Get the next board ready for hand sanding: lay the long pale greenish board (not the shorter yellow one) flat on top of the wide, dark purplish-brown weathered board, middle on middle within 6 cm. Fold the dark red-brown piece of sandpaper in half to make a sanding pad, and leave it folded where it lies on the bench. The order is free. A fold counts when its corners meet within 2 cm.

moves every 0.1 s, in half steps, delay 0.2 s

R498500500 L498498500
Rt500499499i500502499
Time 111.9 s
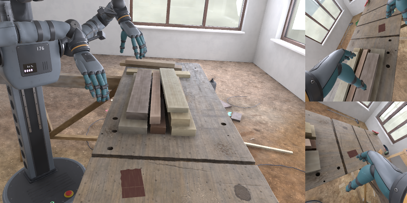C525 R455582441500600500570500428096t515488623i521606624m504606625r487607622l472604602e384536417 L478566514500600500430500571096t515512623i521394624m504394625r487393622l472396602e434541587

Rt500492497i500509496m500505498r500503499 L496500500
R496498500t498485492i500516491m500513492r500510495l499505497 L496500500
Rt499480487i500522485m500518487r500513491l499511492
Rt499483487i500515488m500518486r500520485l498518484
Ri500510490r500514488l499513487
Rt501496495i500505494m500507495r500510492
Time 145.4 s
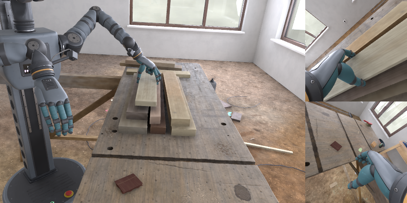C525 R438592403500600501563500423086t511495624i521596626m504596626r488596622l472596607e358551399 L496611550501600500400501502086t516503625i524402625m507402626r490458556l478458551e422533588

L486514499
L496510500
L498502500
hold
hold
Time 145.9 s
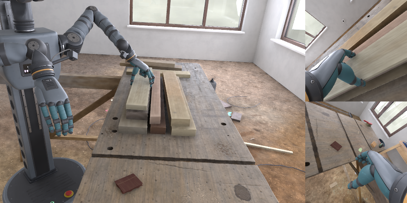C525 R438592403500600501563500423086t511495624i521596626m504596626r488596622l472596607e358551399 L491615550500600500400500502086t516503625i524402625m507402625r490458556l478458551e421535589

hold
hold
L498498500
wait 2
L498502500t501477502i499514502m499513500
Lt501500500i500501500m500501500
L496500500t500501500i500499500m500499500
Lt500501500i500498500m500498500
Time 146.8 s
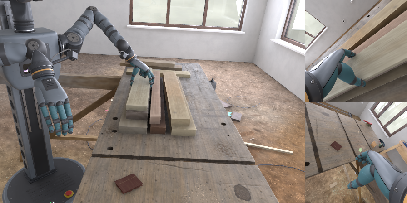C525 R438592403500600501563500423086t511495624i521596626m504596626r488596622l472596607e358551399 L491615550500600500400500502087t515504625i524402625m506402626r490458556l478458551e421535589

Li500498500m500498500
Lt500501500i500498500m500498500
Lt500504499i499496500m500494500r500500503l500501503
Lt500505498i499496499m500495500r500501503
Lt500504499i499496499r500502507l501502506
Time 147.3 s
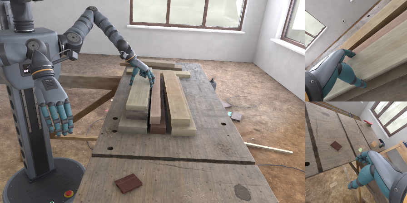C525 R438592403500600501563500423086t511495624i521596626m504596626r488596622l472596607e358551399 L491616550500600500400500502096t515509624i524396625m506396626r490458557l478459552e421535589

Li500498500r500501505l501501503
Lr500500504
Lr500499503l500500502
Lr500500502
Lr500500502
Ll501500502
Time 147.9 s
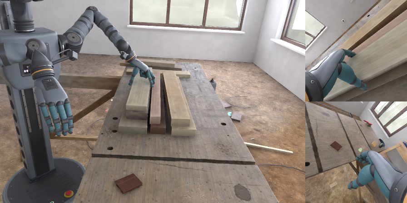C525 R438592403500600501563500423086t511495624i521596626m504596626r488596622l472596607e358551399 L491616550500600500400500502096t515513623i524394624m506394625r490459565l478460558e421535589

L498498500
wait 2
L498488500
L498470500
L498450500
L498432500e473470490
L498420500e466494502
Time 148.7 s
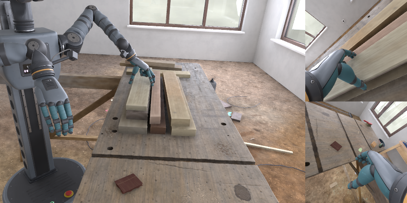C525 R438592403500600501563500423086t511495624i521596626m504596626r488596622l472596607e358551399 L491611550500600500400500502096t515513623i524394624m506394625r490459566l479460559e418531587

L498414500e469522514
L498420500e481538521
L498432498e497540520
L496452498e505530514
Le504514506
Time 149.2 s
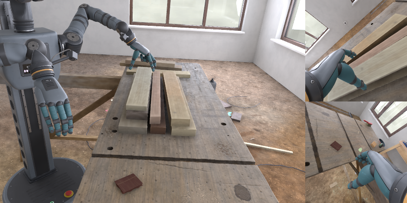C525 R438592403500600501563500423086t511495624i521596626m504596626r488596622l472596607e358551399 L491590550500600500400500502096t515513623i524394624m506394625r490459566l479460559e412536591

L498496500
hold
hold
hold
hold
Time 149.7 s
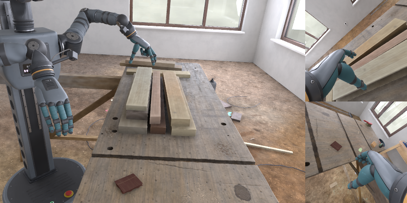C525 R438592403500600501563500423086t511495624i521596626m504596626r488596622l472596607e358551399 L491586550500600500400500502096t515513623i524394624m506394625r490459566l479460559e412538591

hold
hold
hold
hold
hold
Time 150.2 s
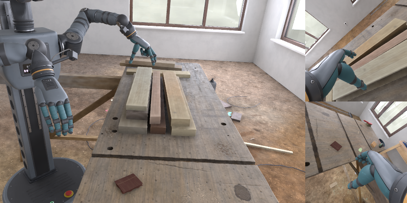C525 R438592403500600501563500423086t511495624i521596626m504596626r488596622l472596607e358551399 L491586550500600500400500502096t515513623i524394624m506394625r490459566l479460559e412538591

hold
hold
hold
hold
hold
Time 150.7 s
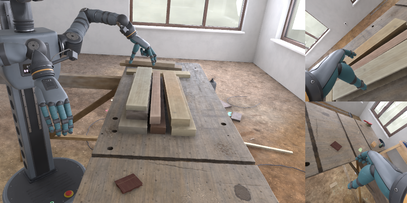C525 R438592403500600501563500423086t511495624i521596626m504596626r488596622l472596607e358551399 L491586550500600500400500502096t515513623i524394624m506394625r490459566l479460559e412538591

done
